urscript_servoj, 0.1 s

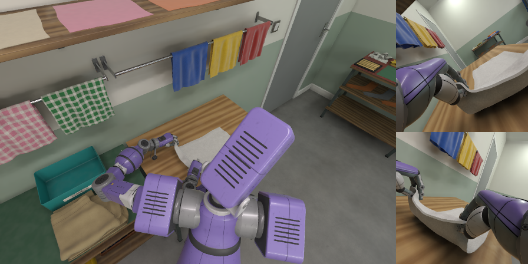R joints 55 -2 -87 103 -44 -102 98, 414 143 87, 60 16 -78, 78 -33 53, 0, tips 15 42 122, 20 56 125, 4 58 125, -13 50 122. L joints 46 64 -36 90 133 -28 -76, 547 279 88, 39 -36 -85, -62 58 -53, 0, tips 17 -49 121, 25 -58 126, 4 -54 124, -13 -50 122. Torso joints 437. Base. Camera -166 43 1052, 65 9 -75, 15 -99 2
servoj([0.9657, -0.0325, -1.5101, 1.7944, -0.7608, -1.7875, 1.7158]) # right
rq_move(255) # right
set_thumb([0.015, 0.042, 0.122]) # right
set_index([0.020, 0.056, 0.125]) # right
set_middle([0.004, 0.058, 0.125]) # right
set_ring([-0.013, 0.050, 0.122]) # right
servoj([0.8101, 1.1220, -0.6303, 1.5678, 2.3268, -0.4884, -1.3240]) # left
rq_move(255) # left
set_thumb([0.017, -0.049, 0.121]) # left
set_index([0.025, -0.058, 0.126]) # left
set_middle([0.004, -0.054, 0.124]) # left
set_ring([-0.013, -0.050, 0.122]) # left
set_torso([0.437])
set_base([0.000, 0.000, 0.0000])

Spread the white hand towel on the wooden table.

servoj([0.9330, -0.0518, -1.5285, 1.7324, -0.7770, -1.7647, 1.7577]) # right
set_thumb([0.020, 0.073, 0.105]) # right
set_index([0.020, 0.033, 0.114]) # right
set_middle([0.005, 0.046, 0.120]) # right
servoj([0.7576, 1.1089, -0.5994, 1.5402, 2.3414, -0.5060, -1.3792]) # left
set_thumb([0.020, -0.075, 0.105]) # left
set_index([0.020, -0.035, 0.115]) # left
set_middle([0.005, -0.045, 0.119]) # left
